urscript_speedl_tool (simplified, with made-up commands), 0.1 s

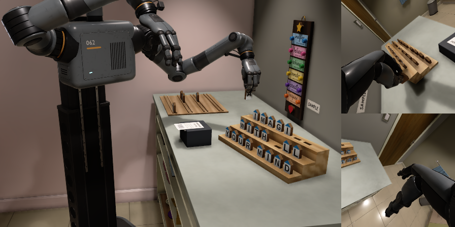R -21 159 1041, 0 100 0, 65 0 -76, 96, tips 17 -13 122, 29 106 123, 6 107 125, -18 107 121. L 348 370 1515, 0 100 0, -24 0 97, 7, tips 17 -36 123, 25 -60 124, 6 -59 124, -13 -42 57. Base. Camera 1400, 0 30 95, 100 1 0

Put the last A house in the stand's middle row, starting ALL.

right: speedl(in_tool([0.000, 0.000, 0.000, 0.00, 0.00, 0.00]), a=5)
right: rq_move(0)
right: set_thumb([0.000, 0.000, 0.000])
right: set_index([0.000, 0.000, 0.000])
right: set_middle([0.000, 0.000, 0.000])
right: set_ring([0.000, 0.000, 0.000])
left: speedl(in_tool([0.000, 0.000, 0.000, 0.00, 0.00, 0.00]), a=5)
left: rq_move(255)
left: set_thumb([0.000, 0.000, 0.000])
left: set_index([0.000, 0.000, 0.000])
left: set_middle([0.000, 0.000, 0.000])
left: set_ring([0.000, 0.000, 0.000])
set_base([0.151, -0.004, -0.55])
